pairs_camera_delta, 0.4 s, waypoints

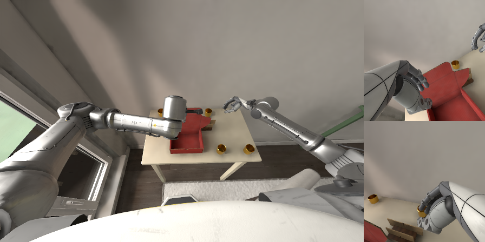R 285 -75 786, -61 46 65, -2 -82 57, 16, tips 16 35 133, 25 66 135, 7 67 135, -11 43 71. L 10 -21 637, 12 56 82, 6 82 -57, 26, tips 15 -30 134, 25 -72 136, 7 -72 135, -11 -43 71. Base. Head -6 53. Camera 799, 0 -60 -80

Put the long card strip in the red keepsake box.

R: position x=+2 y=+55 z=+115 rotation rx=+0.0 ry=-7.8 rz=+8.1 grip=+4 thumb thumb_x=-1 thumb_y=-2 thumb_z=+1 index index_x=+0 index_y=+2 index_z=+1 middle middle_x=+0 middle_y=+2 middle_z=+1 ring ring_x=+0 ring_y=+0 ring_z=+1 | L: position x=+10 y=+71 z=+40 rotation rx=+1.7 ry=+3.9 rz=-1.5 grip=+1 thumb thumb_x=+0 thumb_y=+1 thumb_z=+0 index index_x=+0 index_y=+0 index_z=+0 middle middle_x=+0 middle_y=-1 middle_z=+0 ring ring_x=+0 ring_y=+0 ring_z=+0 | base forward=+0 left=+0 turn_left=+0.0
